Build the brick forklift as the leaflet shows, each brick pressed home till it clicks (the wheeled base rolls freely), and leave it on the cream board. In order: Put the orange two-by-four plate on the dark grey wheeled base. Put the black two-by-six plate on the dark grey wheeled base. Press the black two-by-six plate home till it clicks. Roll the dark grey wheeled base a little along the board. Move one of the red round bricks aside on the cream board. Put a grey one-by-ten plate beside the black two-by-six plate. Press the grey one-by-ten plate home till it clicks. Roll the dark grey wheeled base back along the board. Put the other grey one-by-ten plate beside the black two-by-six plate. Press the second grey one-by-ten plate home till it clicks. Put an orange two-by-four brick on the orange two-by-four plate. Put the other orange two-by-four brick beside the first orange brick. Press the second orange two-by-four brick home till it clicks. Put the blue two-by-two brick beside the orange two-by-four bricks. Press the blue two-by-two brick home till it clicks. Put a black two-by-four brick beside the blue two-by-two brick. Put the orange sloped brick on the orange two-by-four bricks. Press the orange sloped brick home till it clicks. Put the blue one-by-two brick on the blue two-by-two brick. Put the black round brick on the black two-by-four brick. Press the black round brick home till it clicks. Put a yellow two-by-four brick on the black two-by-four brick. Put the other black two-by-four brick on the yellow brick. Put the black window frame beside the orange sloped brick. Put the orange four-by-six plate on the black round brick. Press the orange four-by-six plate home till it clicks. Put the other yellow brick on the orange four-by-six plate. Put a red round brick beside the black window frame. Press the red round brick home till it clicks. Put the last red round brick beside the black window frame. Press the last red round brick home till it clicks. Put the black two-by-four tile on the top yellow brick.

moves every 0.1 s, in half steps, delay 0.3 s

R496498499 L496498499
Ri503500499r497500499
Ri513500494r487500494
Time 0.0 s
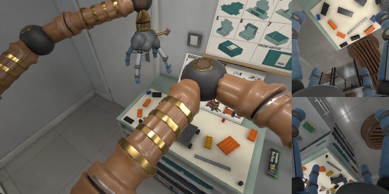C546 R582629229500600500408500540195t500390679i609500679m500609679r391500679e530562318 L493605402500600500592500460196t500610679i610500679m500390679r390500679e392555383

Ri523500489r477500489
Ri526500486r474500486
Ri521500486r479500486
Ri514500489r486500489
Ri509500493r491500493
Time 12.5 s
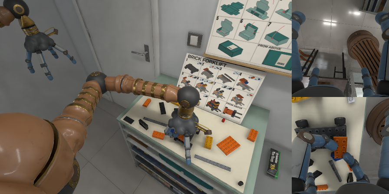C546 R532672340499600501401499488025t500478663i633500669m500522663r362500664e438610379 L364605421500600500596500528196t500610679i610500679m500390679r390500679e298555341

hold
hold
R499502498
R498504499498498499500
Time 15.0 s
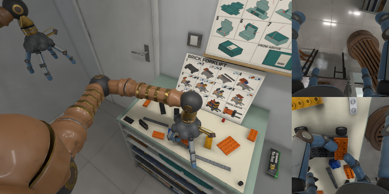C546 R533677339500600499401500484027t500478659i633500669m501524659r362500664e438613378 L363606420500600500596500528196t500610679i610500679m500390679r390500679e299555341

hold
hold
hold
hold
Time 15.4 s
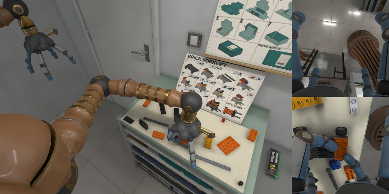C546 R533678339500600499401500484027t500478659i633500669m501524660r362500664e438613378 L363606420500600500596500528196t500610679i610500679m500390679r390500679e299555341

R499510498t500501501i503500498m499497501
R499498498t500500501i501500500m500499500e494506498
R499494498t500499499m500501499
R499490496t500498499m500502499
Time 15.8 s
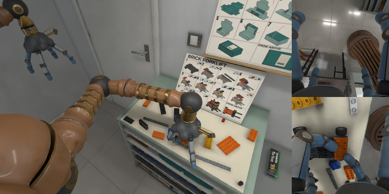C546 R533678339500600499401499484026t500478660i633500669m501524660r362500664e438613378 L363606421500600500596500528196t500610679i610500679m500390679r390500679e299555341

R497490495
R497492497t500496502i506500495m500503502r496500497
Rt500496502i509500493m499503502r494500495
Rt500496502i510500492m499503502r494500495
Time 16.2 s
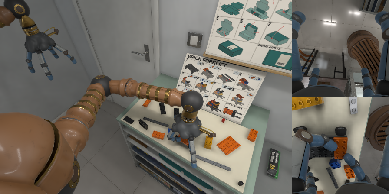C546 R533676339499600499401499485029t500476659i633500668m501525660r362500664e438613378 L364605421500600500596500528196t500610679i610500679m500390679r390500679e298555341

Rt500498502i508500494r495500495
Rm500502501
Rt500499501i502500498r497500497
R498490499i501500499m500501501
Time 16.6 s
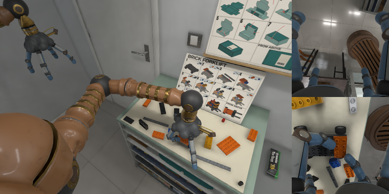C546 R533676340499600499401499485037t500472662i643500660m500528662r356500660e438613378 L364605421500600500596500528196t500610679i610500679m500390679r390500679e298555341

R496482505i503500497
R488480528
R480482553t500503500i503500497m500497500r497500497
R471488577t500501499i502500498m500498499
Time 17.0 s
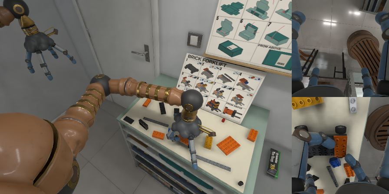C546 R533674340499600499401499485039t500471663i643500660m500529663r357500661e438612379 L364605421500600500596500528196t500610679i610500679m500390679r390500679e298555341

R466492594t500502499i499500500m500497498r500500499
R463494606500504500500t500501500i503500497m499500500r496500496e439490495
R461496612502510501500t500502499i503500498m500498499r497500497e443490494
R459498611502526499500t500501500i502500498r498500498e450484494
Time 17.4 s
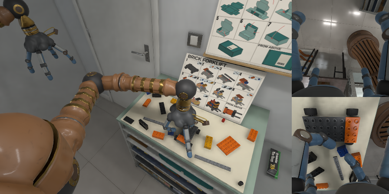C546 R528672357499600498401499485035t500472662i642500661m500527662r359500662e427608379 L364606421500600500596500528196t500610679i610500679m500390679r390500679e298555341

R460498609502542499500t500501501i505500496m500499501r494500495e457476496
R464500602502554499500t500500501i503500497m500500501e468478497
R467502592502560499500t500501500i498500502m500498500r496500497e478484498
R470502583502560499500i501500499m500499500r497500497e484488497
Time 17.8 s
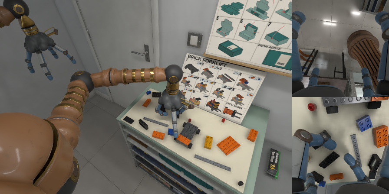C546 R518672385499600499401500510032t500474663i644500660m500526662r359500662e416604378 L364606421500600500596500528196t500610679i610500679m500390679r390500679e298555341

R475504570502556499500t500502499i498500502m500498499r501500500
R480506555504548499500t500501501i502500498m500500501r498500498
R484508539504538499500t500501499i502500498m500498499r501500500
R489508524502524501500i499500500m500498499r505500504
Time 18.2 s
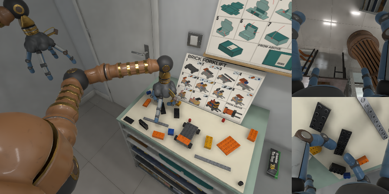C546 R513673401500600499412500548030t500475662i643500660m500525662r356500659e412600377 L364605421500600500596500528196t500610679i610500679m500390679r390500679e298555341

R493508510502514501500t500500501i504500496m500500501r498500499
R497504503t500499501i505500496m500501501
hold
hold
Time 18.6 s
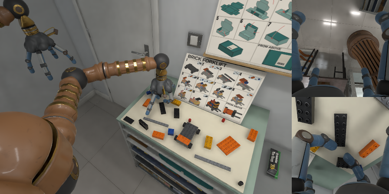C546 R510675408500600500425500566028t500476662i640500663m500523662r357500660e411599377 L364606421500600500596500528196t500610679i610500679m500390679r390500679e298555341

hold
R501510498
R502522499500498500500
R501528498
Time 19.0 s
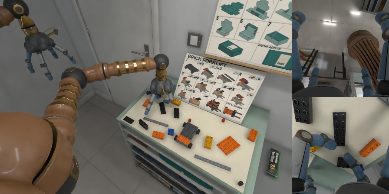C546 R510675408500600500425499566030t500475663i646500658m500524663r355500659e411599377 L364605421500600500596500528196t500610679i610500679m500390679r390500679e298555341

R499528498
R499524498
R499516498
R499508498
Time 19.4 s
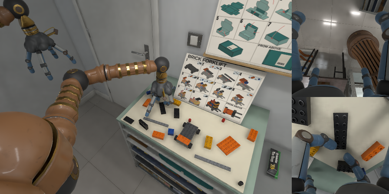C546 R511681408500600500424500565030t500475663i646500657m500524663r355500659e412603377 L364606421500600500596500528196t500610679i610500679m500390679r390500679e298555341

R499504498
hold
hold
Rt500503500m500497500
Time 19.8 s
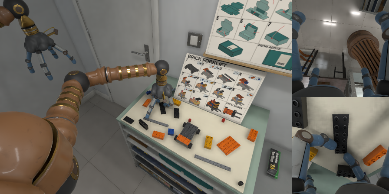C546 R511684408500600500424499565030t500475663i646500657m500524663r355500659e412604377 L364605421500600500596500528196t500610679i610500679m500390679r390500679e298555341

Rt500505500m500495500
hold
Rt500500499m500499500
Rt500502498i498500502m500496497r501500500
Ri495500504r503500503
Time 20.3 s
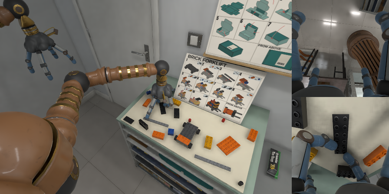C546 R511684408500600500424500565025t500478664i646500657m500522664r355500659e412604377 L364605421500600500596500528196t500610679i610500679m500390679r390500679e298555341

Ri494500505r504500503
Ri495500504r502500502
Ri493500505r502500502
Ri493500505r504500503
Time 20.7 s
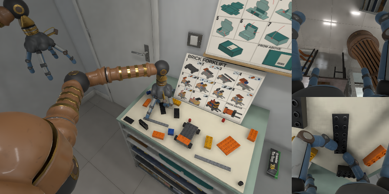C546 R511684408500600500424499565025t500477663i642500661m500522663r359500662e412604377 L364606421500600500596500528196t500610679i610500679m500390679r390500679e298555341

Ri493500505r502500501
R499496498
R499488498
R499474498
